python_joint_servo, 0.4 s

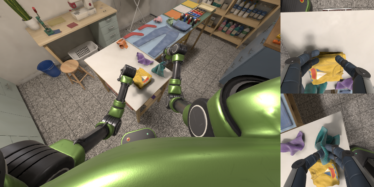R joints 21 24 98 25 -80 144, 652 -386 1012, 17 -5 -99, -93 -33 -14, 0, tips 0 -13 144, 12 2 147, -12 5 146. L joints -33 20 96 -32 -85 -127, 580 -38 956, 10 -9 -99, 91 41 5, 41, tips 0 29 145, 12 -28 146, -12 -28 147. Torso joints 656. Base. Head -14 63. Camera 96 -18 1641, 44 -11 -89, -25 -97 0
right.servo_j([0.361, 0.425, 1.712, 0.441, -1.402, 2.505])
right.gripper.move(0.000)
right.move_thumb(0.000, -0.013, 0.144)
right.move_index(0.012, 0.002, 0.147)
right.move_middle(-0.012, 0.005, 0.146)
left.servo_j([-0.575, 0.349, 1.675, -0.551, -1.478, -2.208])
left.gripper.move(0.041)
left.move_thumb(0.000, 0.029, 0.145)
left.move_index(0.012, -0.028, 0.146)
left.move_middle(-0.012, -0.028, 0.147)
torso.move(0.656)
base.move(0.000, 0.000, 0.000)
head.move(-0.251, 1.100)

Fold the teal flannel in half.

right.servo_j([0.362, 0.465, 1.780, 0.445, -1.423, 2.518])
right.move_thumb(0.000, 0.013, 0.130)
right.move_index(0.012, -0.020, 0.134)
right.move_middle(-0.012, -0.016, 0.135)
left.gripper.move(0.040)
left.move_index(0.012, -0.028, 0.147)
left.move_middle(-0.012, -0.029, 0.147)
